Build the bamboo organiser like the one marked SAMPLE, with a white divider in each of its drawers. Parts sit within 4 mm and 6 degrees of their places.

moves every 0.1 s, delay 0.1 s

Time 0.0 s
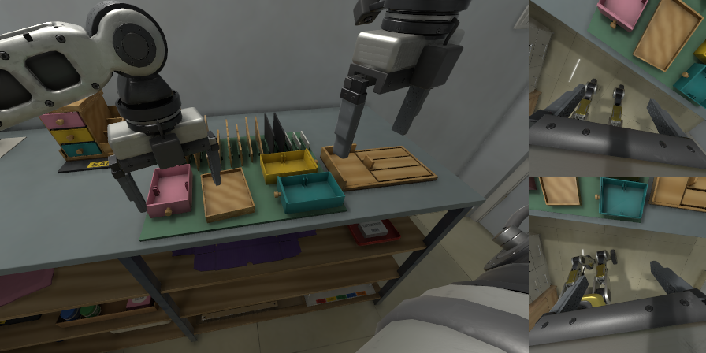C542 R536540311500600500587500550110e603500290 L464564308500600500586500550110e410523262 E470541

hold
R500497500 L500497500
R500490500e500491500 L500490500e500491500
R500482500e500482500 L500482500e500482500
R500478500e500477500 L500477500e500478500
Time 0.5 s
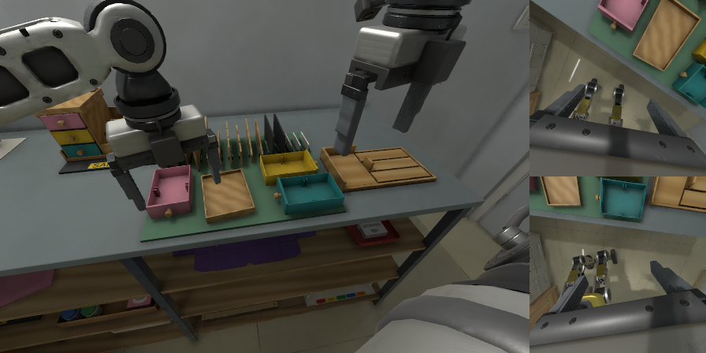C542 R536539311500600500587500550110e603501290 L463563308500600500586500550110e410523262 E470541

R500477500e500477500 L500477500e500477500
R500478500e500478500 L500479500e500478500
R500484500e501483501 L500485500e500482500
R500493500e501492501 L500493500
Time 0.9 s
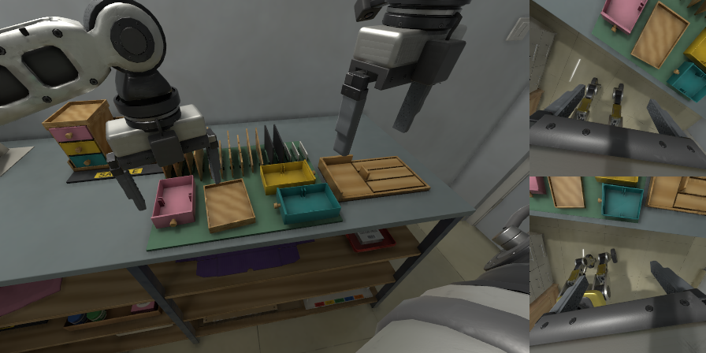C542 R536539311500600500587500550110e603501290 L463563308500600500586500550110e410523262 E470541

L500499500
hold
hold
hold
L490497494
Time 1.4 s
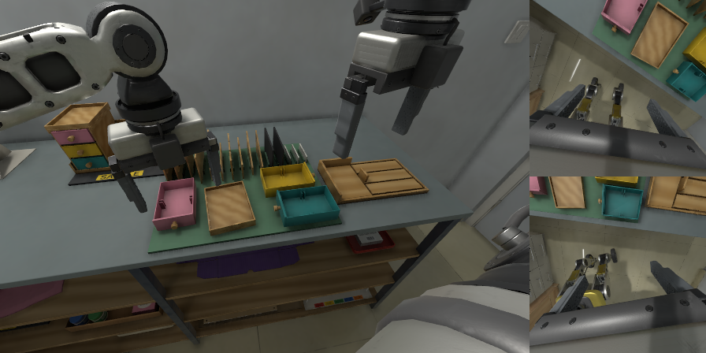C542 R536540311500600500587500550110e603500291 L463564308500600500586500550110e410523262 E470541

L477496487
L464494480e469488475
L456492475e463486466
L452490473
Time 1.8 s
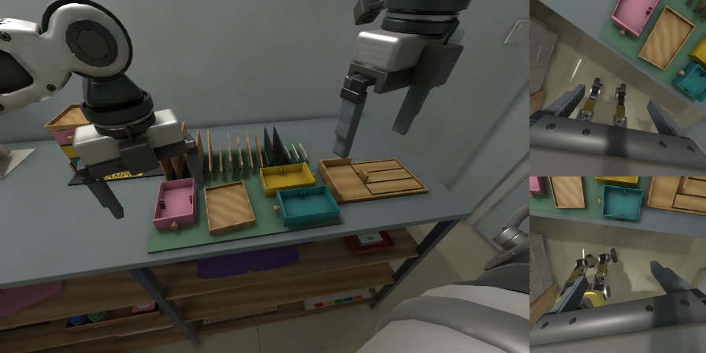C542 R536540311500600500587500550110e603500290 L452562302500600500586500550110e398519251 E470541

L451491472
L450492472
L450491472e473492454
L450491471e477490452
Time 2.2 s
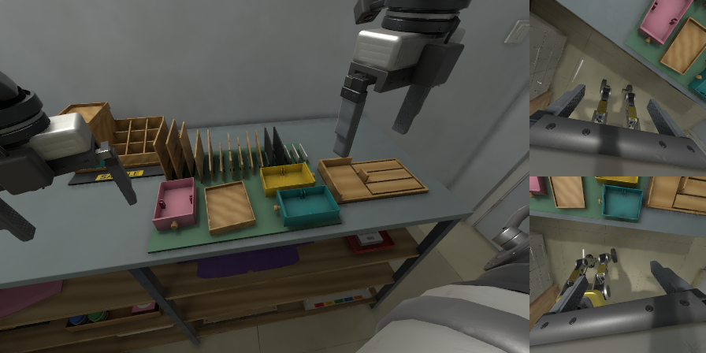C542 R536540311500600500587500550110e603500291 L430558289500600500586500550110e384518232 E470541

L451491471e481497453
L451492472
L450491473
L450491472
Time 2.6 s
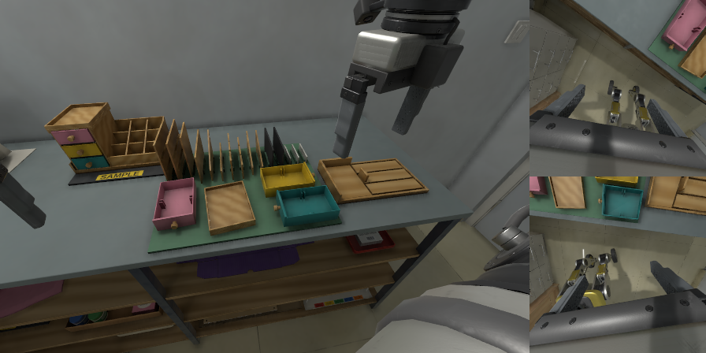C542 R536540311500600500587500550110e603500291 L408554276500600500587500550110e377519212 E470541

L451491472
L454491474
L458493477
L468495482
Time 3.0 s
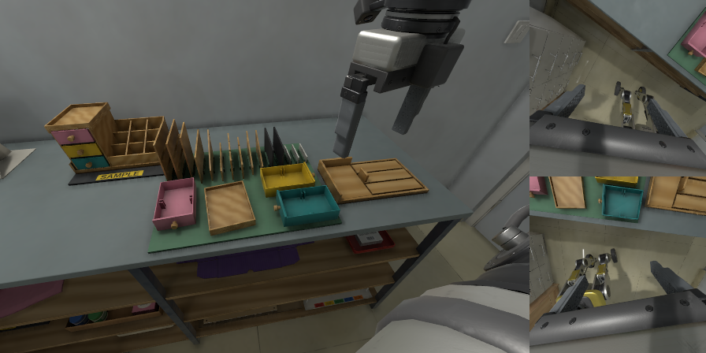C542 R536540311500600500587500550110e603500291 L388550264500600500586499550110e375522197 E470541

L480496488
L490498495
hold
hold
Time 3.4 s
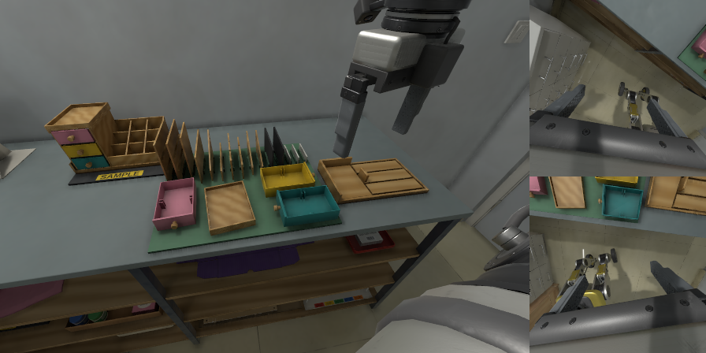C542 R536540311500600500587500550110e603500291 L380549260500600500586500550110e375522193 E470541

hold
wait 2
R500500500500501500500
R499500501500503501500
R497500502499505503500
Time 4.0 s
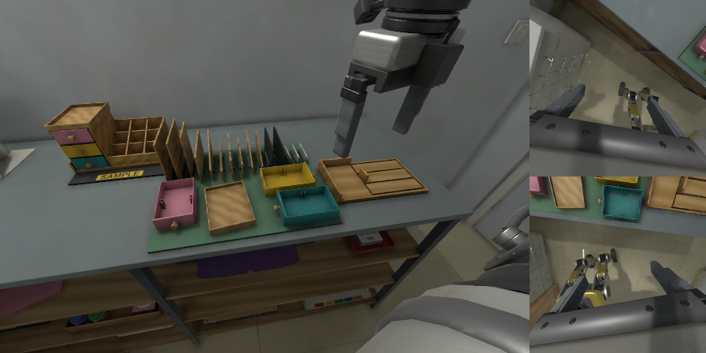C542 R536540311500600500587500549110e603500290 L380549260500600500586500550110e375522194 E470541

R496500504499508505500e502501498
R495499505499511506500e503500496
R494499506498513507500e503502497
R493499508497516508500e503503497
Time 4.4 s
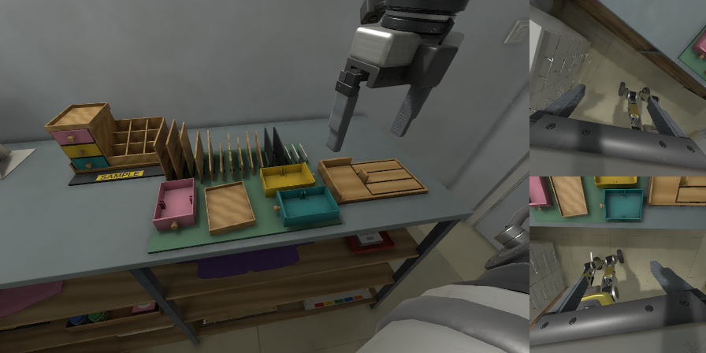C542 R534540313494600499592506539110e604501290 L380549260500600500586500550110e375522194 E470541

R492498510497519510500e504504496
R492497512496522511500e505506496
R491496514495524512500e505506496
R491495517493526513500e506506495
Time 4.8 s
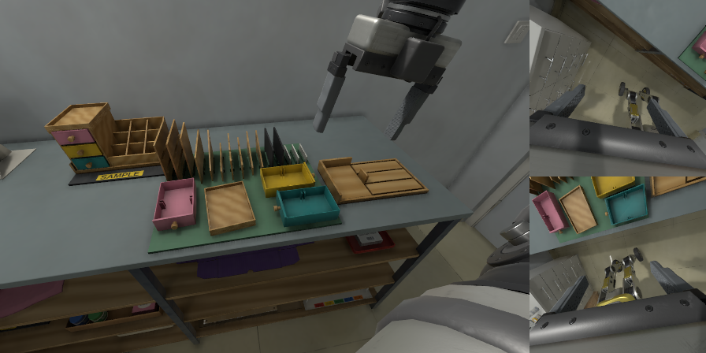C542 R530539318476597497597524506110e606503288 L380549260500600500586500550110e375522194 E470541

R491494520492529515500e506507495
R492493523491531516500e506509495
R494492526489533517500e506509495 Le500497499
R495490529487534519500e506510495
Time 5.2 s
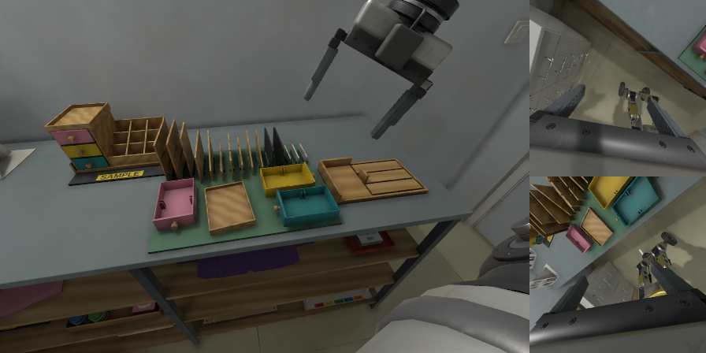C542 R527537326457590500585540466110e608506286 L380549260500600500586500550110e375522194 E470541

R497489532485535520500
R500490536483536521500
R504490540481537522500e505511497
R508489542480538524500e505514498
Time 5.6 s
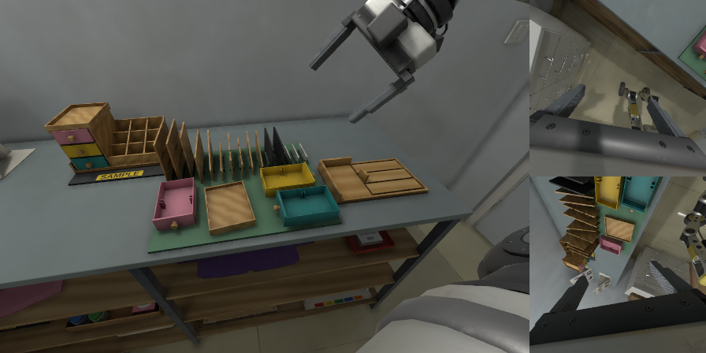C542 R526532340434575510540546420110e610510284 L380549260500600500586500550110e376521193 E470541

R513490545478538526500e505514497
R517492547476537528500e504513498
R522494548475537529500e503514500
R527496549475536531500e503512499
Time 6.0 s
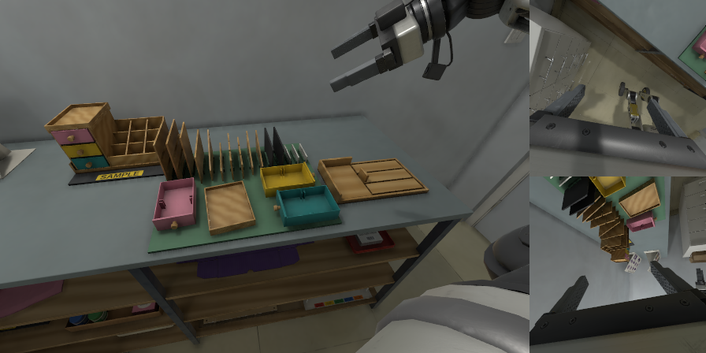C542 R532528362420550534467510406110e613518284 L380549260500600500586500550110e376521193 E470541

R532499549475535533500e502511500
R537503549475535534500e502513500
R539504547477533536500e501513502
R530493539488527534500e500509503
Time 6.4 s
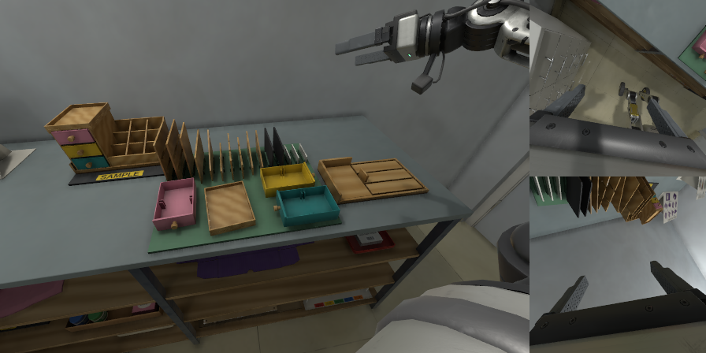C542 R547528384426528561434452442110e613523284 L380549260500600500586500550110e376521193 E470541

R513476525504519526500
R501466512514515517500
R502467506516516511500
R508475505512518508500
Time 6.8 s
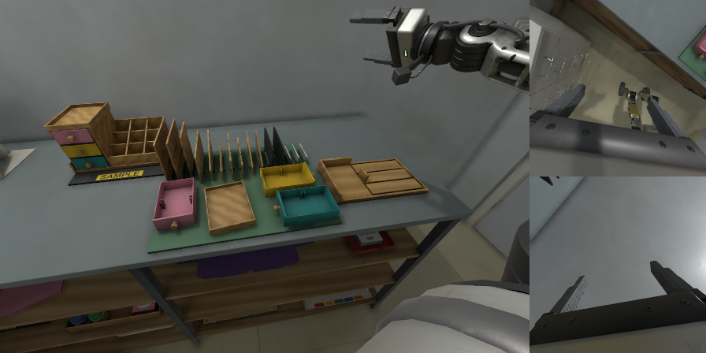C542 R552519394438502579442431456110e614525284 L380549260500600500586500550110e376521193 E470541

R514486504507520506500e501498498
R517497502502521504500e501504499
R520507500497522502500e501507499
R525515501491522505500e500505501
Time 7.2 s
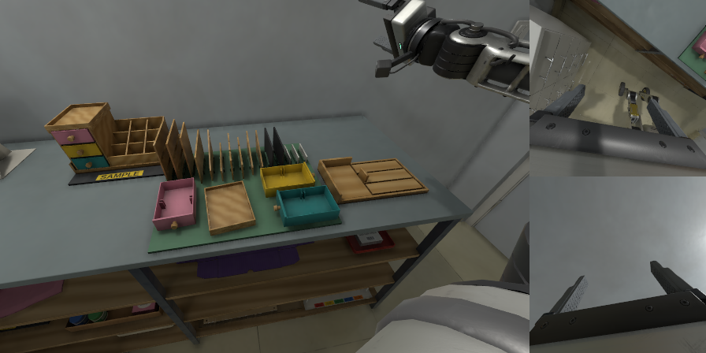C542 R558513395469488594436430469110e614527283 L380549260500600500586500550110e376521193 E470541

R533519506485522515500e499503503
R540519510482520527500
R540519511482519535500
R536521508482518537500
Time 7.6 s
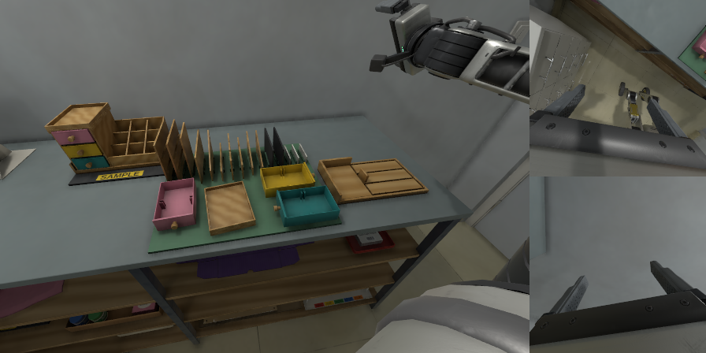C542 R574521398500507600455411507110e613528285 L380549260500600500586500550110e376521193 E470541

R529522503483517536500
R521524499483516534500
R514525496483515532500
R509525494484515531500
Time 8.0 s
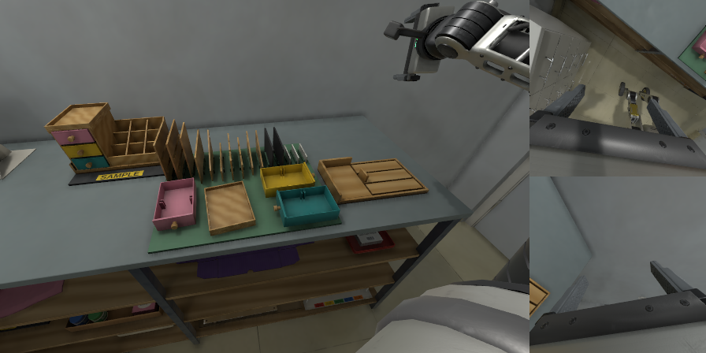C542 R585531399513538592512408536110e612528288 L380549260500600500586500550110e376521193 E470541

R506529492483516532500
R503535490481518533500
R500540489479520531500
R497540487479521526500
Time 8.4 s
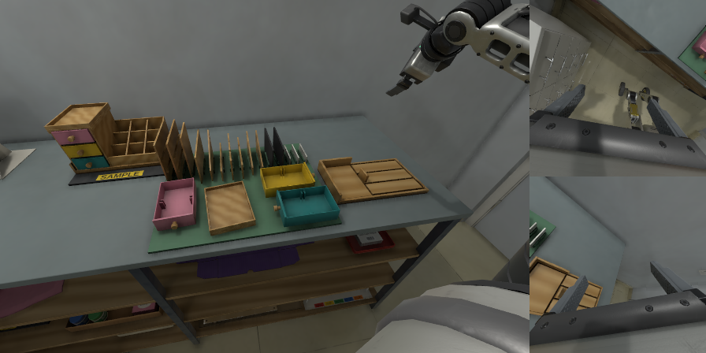C542 R587543396510563577557433548110e610528291 L380549260500600500586500550110e375521193 E470541

R495535486480520521500
R495530485482518517500
R494525485484517515500
R493520486485515512500
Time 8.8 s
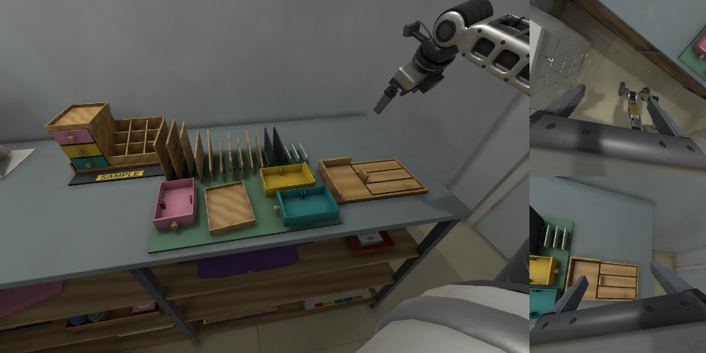C542 R585559390504585552587472540110e607529296 L380549260500600500586500550110e376521193 E470541

R493516487487512510500
R494512489489510508500
R495509491491509506500
R496506493493507504500
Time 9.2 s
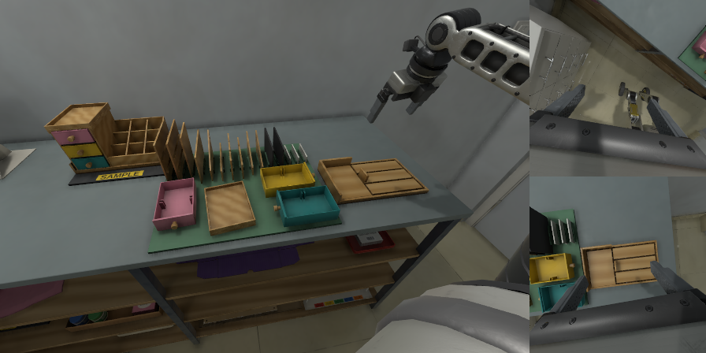C542 R582566384498595532597495523110e605531300 L380549260500600500586500550110e376521193 E470541

R497504495495504503500
R498502497497502502500
hold
hold
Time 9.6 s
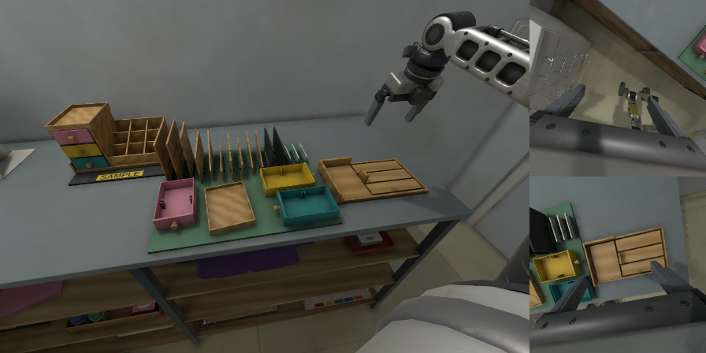C542 R581568382495597525598500517110e604531300 L380549260500600500586500550110e376521193 E470541

hold
R500512500500500500481
R500524499500500500460
R501530498500500500460
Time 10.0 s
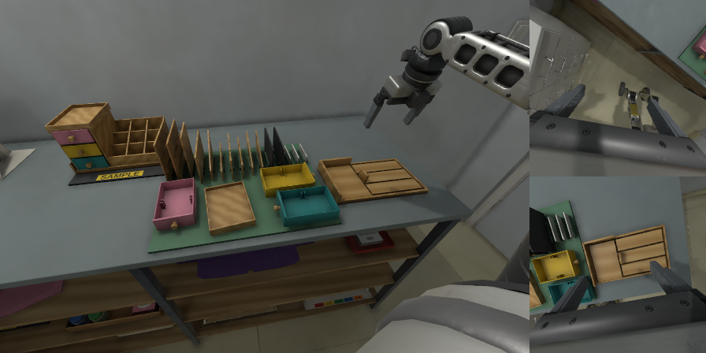C542 R581573382495597525599500517077e605531300 L380549260500600500586500550110e376521193 E470541

R501529499500500500460
R502527499500500500462
R502525499
R501529498
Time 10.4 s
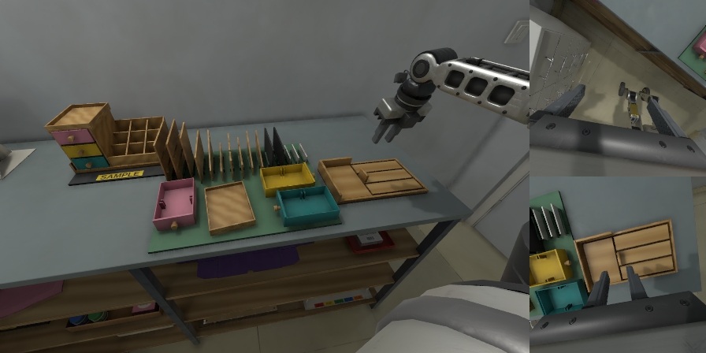C542 R582584381495597525599500517030e605532299 L380549260500600500586500550110e376521193 E470541

R500535498
R499540499
R498541501
R498533503
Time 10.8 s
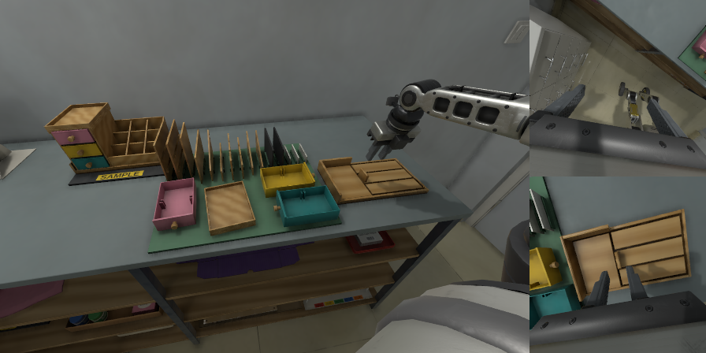C542 R582602381495597525599500517030e605534300 L380549260500600500586500550110e376521193 E470541

R498522503
R500511501
hold
hold
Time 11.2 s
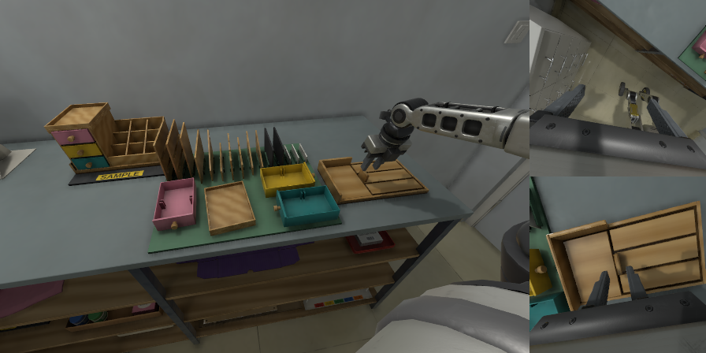C542 R581608381495597525598500517030e603536301 L380549260500600500586500550110e376521193 E470541

hold
hold
R500507503
R499515506
R499520506500501500500
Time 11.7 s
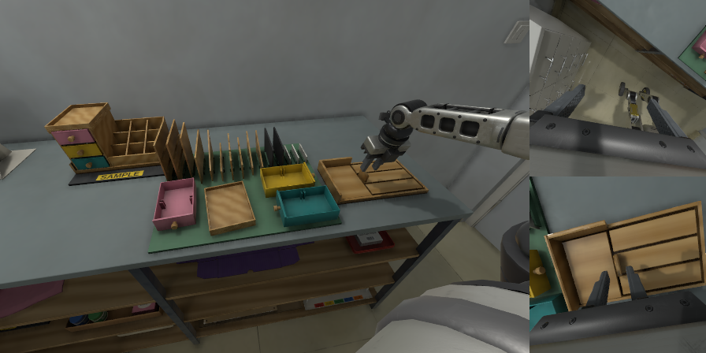C542 R581610382495597525599500517030e603536302 L380549260500600500586500550110e376521193 E470541

R499520506
R500518505
R500514504
R500508502
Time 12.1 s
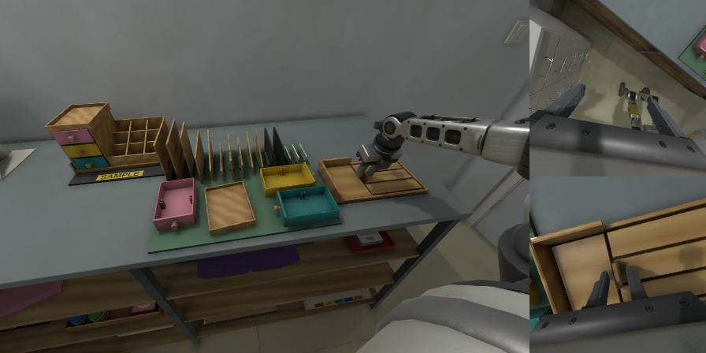C542 R581619385496597525599500516030e600540305 L380549260500600500586500550110e376521193 E470541

R500502500
hold
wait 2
R500500500500500500469
hold
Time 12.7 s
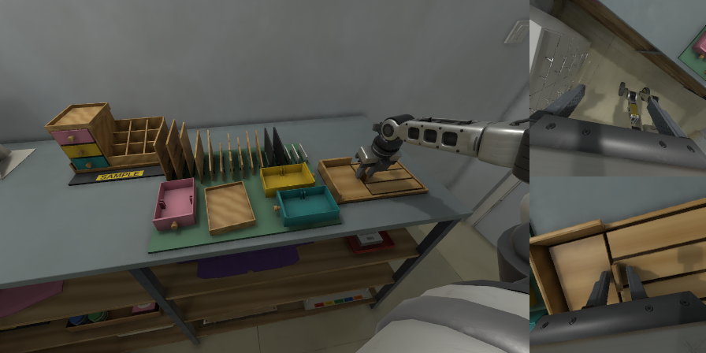C542 R581620385496597526599500516030e599541305 L380549260500600500586500550110e376521193 E470541

hold
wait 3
R500496500
R500489500
R500480501
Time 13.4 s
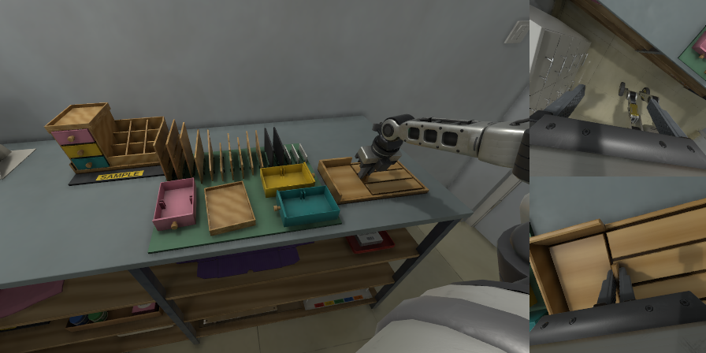C542 R581619385496597525599500517008e599540305 L380549260500600500586500550110e375521193 E470541

R500474500
R500473500 L500500499
R500478500
R500486500
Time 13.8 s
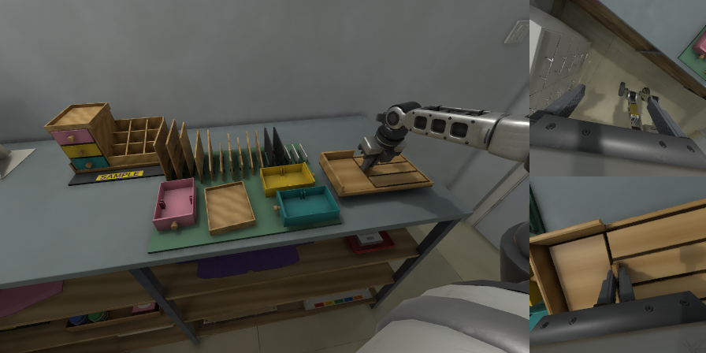C542 R581610385496597525599500516008e601538304 L380549260500600500586500550110e375521193 E470541

hold
hold
hold
R500498500501500499500
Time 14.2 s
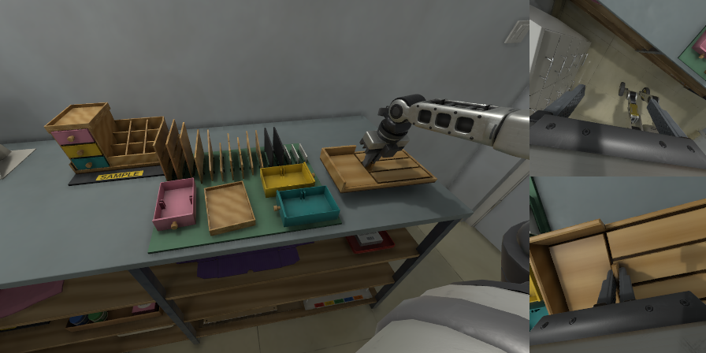C542 R581607385495597525599500516008e601537303 L380549260500600500586500550110e375521193 E470541

hold
hold
R500486500
R500471500
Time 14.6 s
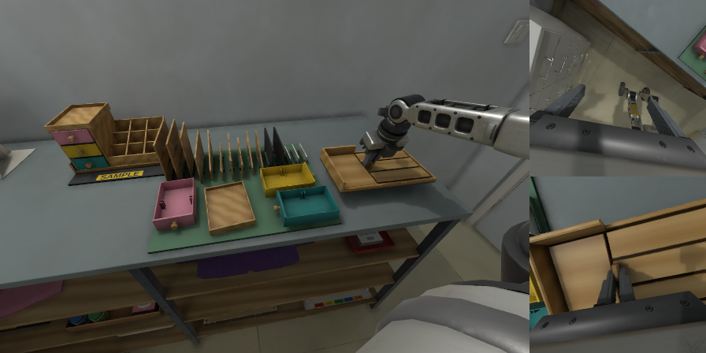C542 R581605385496597526599500516008e602537303 L380549260500600500586500550110e375521193 E470541

R500457499
R499450499
R500446500
R500445500
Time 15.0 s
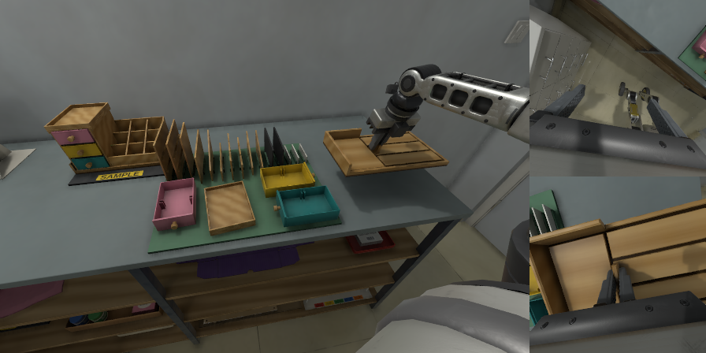C542 R581588385496597526599500516008e603534301 L380549260500600500586500550110e375521193 E470541

R500447500
R500452500
R499463500
R499475500
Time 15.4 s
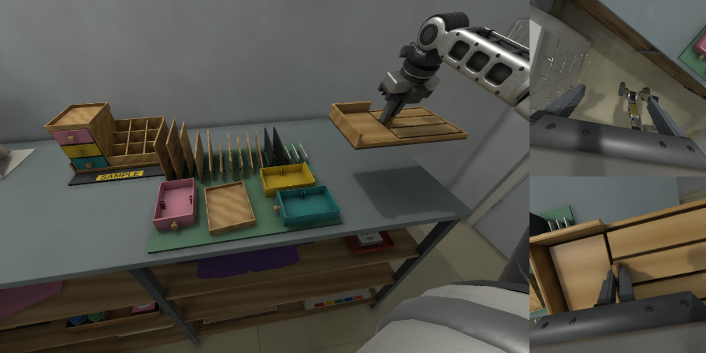C542 R581565385496597526599500516008e601532304 L380549260500600500586500550110e375521193 E470541

R500487500
hold
hold
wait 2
B500500503
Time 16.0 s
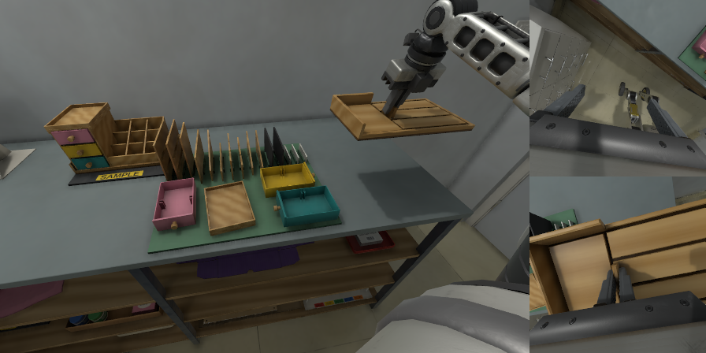C542 R581562385496597526599500516008e601531304 L380549260500600500586500550110e375521193 E470541

B500500510
B500500521
R498498500 L499500499 B500500532
B500500542
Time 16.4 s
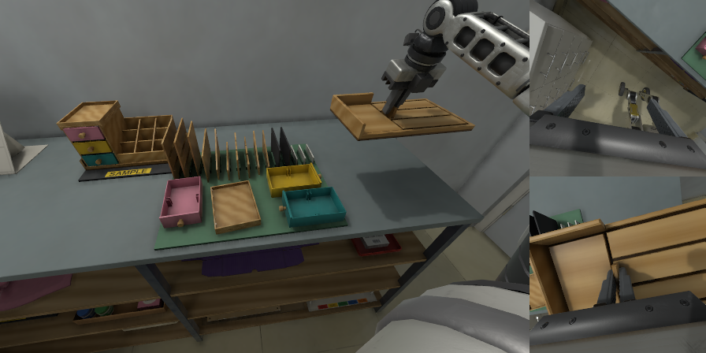C542 R581562385496597526599500516008e600531304 L380549260500600500586500550110e375521193 E470541

L499500499 B500500552
B500500560
R498497500 B500500566
L499500499 B500500571
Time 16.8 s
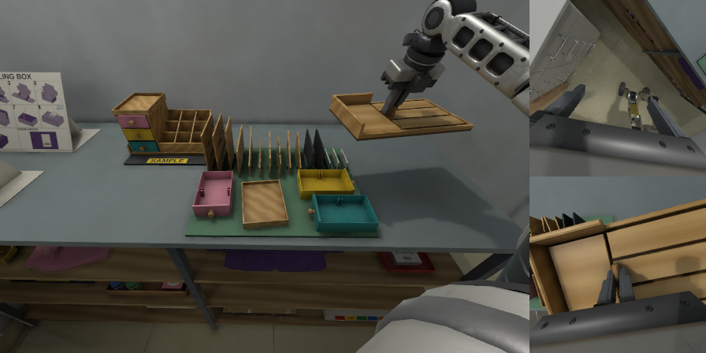C542 R580562385496597526599500516008e600531305 L380549259500600500586500550110e375521193 E470541

B500500575
R500498499 L500500498 B500500577
B500500577
B500500576
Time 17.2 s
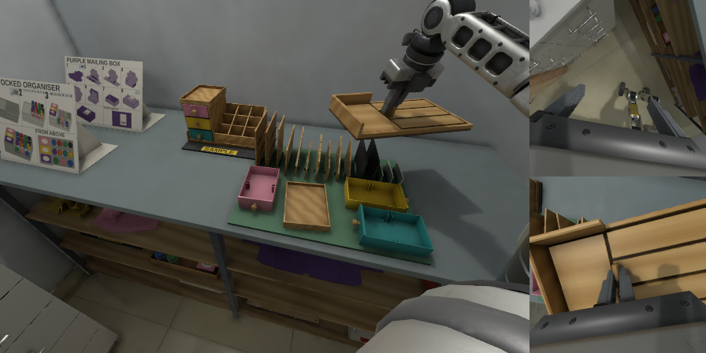C542 R580562385496597526599500516008e603531302 L380549259500600500586500550110e375522196 E470541

B500500574
B500500569
B500500563
L500500500 B500500556
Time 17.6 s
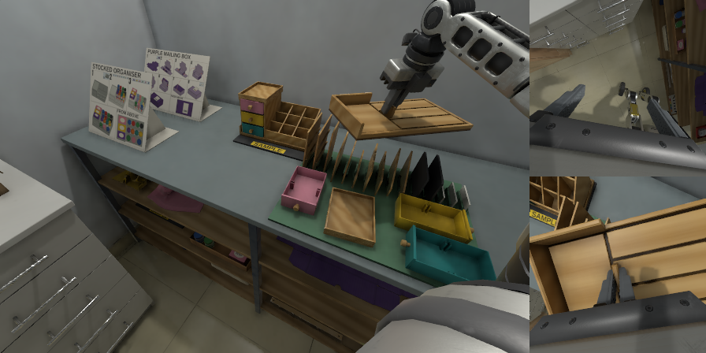C542 R580562385496597526599500516008e600531305 L380549259500600500586500550110e376522192 E470541

R501498499 B500500547
B500500538
L500500500 B500500528
R501498499 L500500501 B500500517
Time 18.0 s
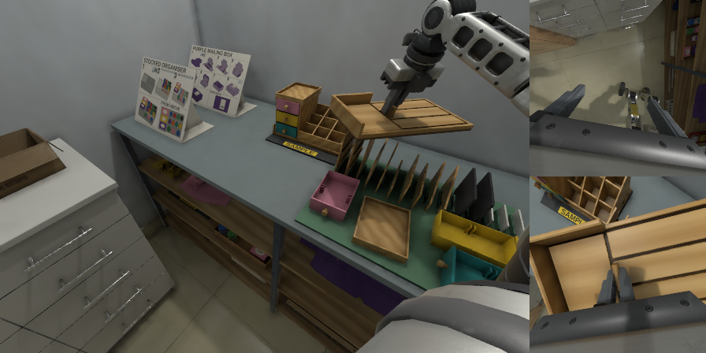C542 R580562385496597526599500516008e601531304 L380549259500600500586500550110e375522194 E470541

R502498499 L501500501 B501500506
B507500500
B517500499
B530500500
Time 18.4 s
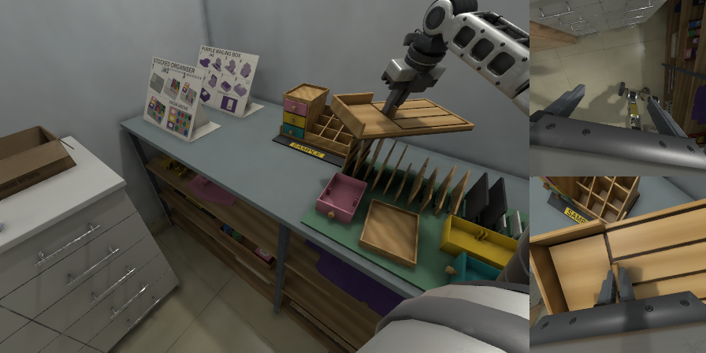C542 R581562385496596526599500516008e600531305 L380549260500600500586500550110e375522194 E470541

R498500501 B541500500
B549500500
B556500500
B561500500
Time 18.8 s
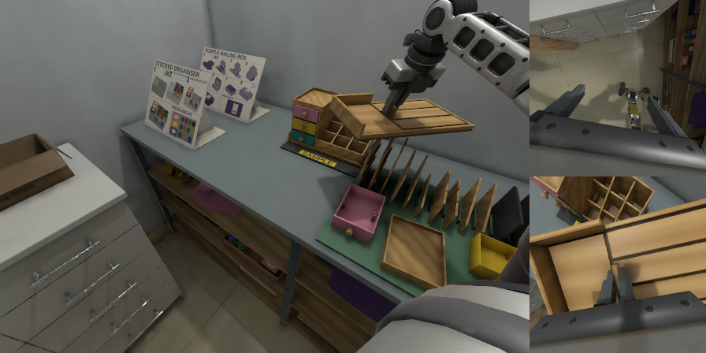C542 R581562385496596526599500516008e600531305 L380549260500600500586500550110e375522193 E470541

L499501501 B564500500
B564500500
B562500500
B557500499
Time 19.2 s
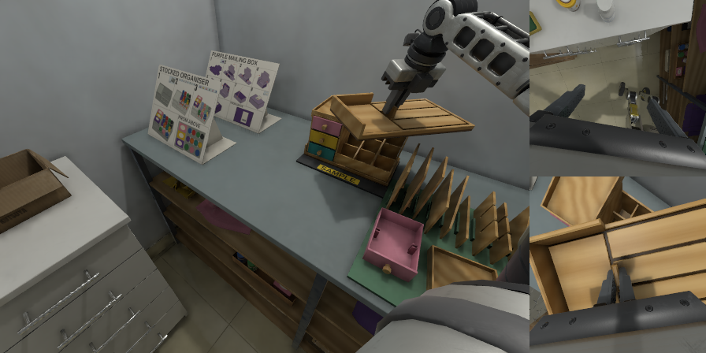C542 R581562385496597526599500516008e602531301 L380549260500600500586500550110e377521190 E470541

B551500499
B544500500
B534500500
B523500500
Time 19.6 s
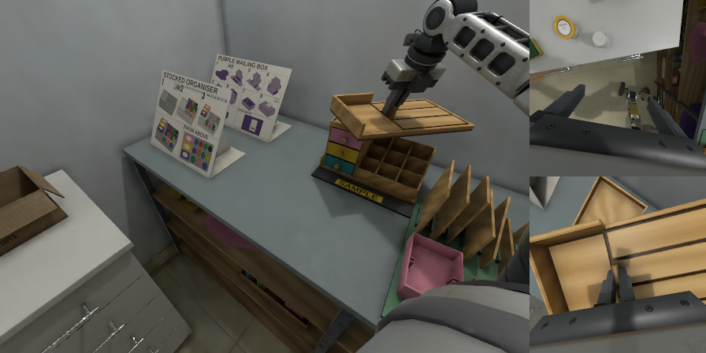C542 R581563385496597526599500516008e601531304 L380549260500600500586500550110e376521193 E470541

B511500500
B503500497
B499500487
B499500474
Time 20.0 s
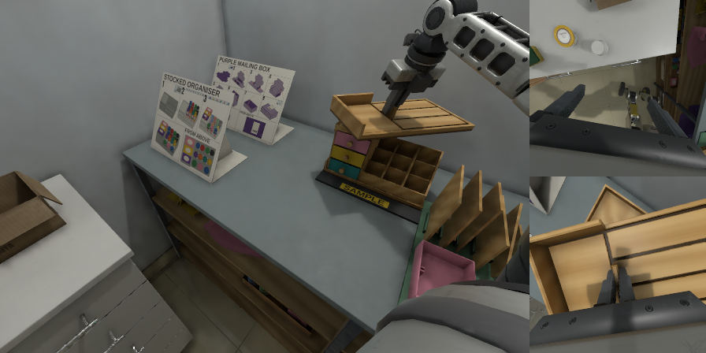C542 R581562385496597526599500516008e601531304 L380549260500600500586500550110e376522193 E470541

B500500461
R502498499 L500500501 B501500450
B501500440
R501498499 B500500433
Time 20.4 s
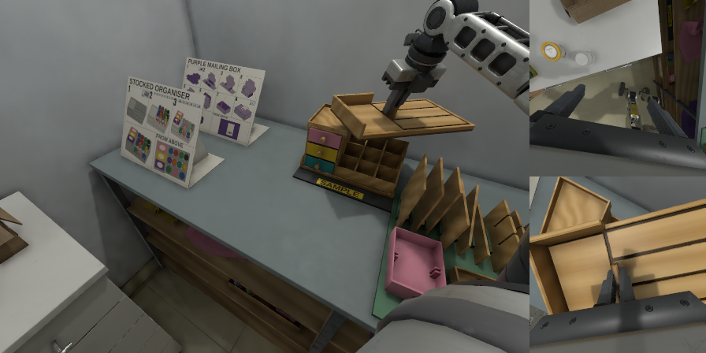C542 R581562385496597526599500516008e601531304 L380549260500600500586500550110e376521193 E470541

L501500500 B500500429
B500500426
R500498499 B500500425
B500500428
